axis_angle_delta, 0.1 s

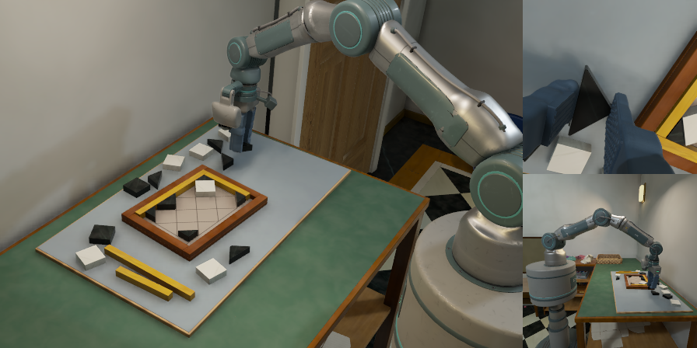R 716 -156 84, -1 12 -99, -16 98 12, 28. Base. Camera -73 1024 972, 43 -71 -56, -83 -55 6

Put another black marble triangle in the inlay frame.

position: -1.8 6.5 0.4; rotation: 0.06 0.11 -0.99 6.1; gripper: 2.2
base: 0.0 0.0 0.0
